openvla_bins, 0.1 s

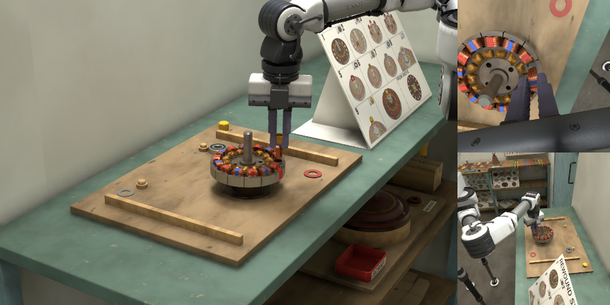R 93 -22 1400, 0 92 40, 99 4 -11, 11. Base. Camera 656, 0 -92 -40

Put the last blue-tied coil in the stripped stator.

127 132 130 128 128 128 0 128 128 128
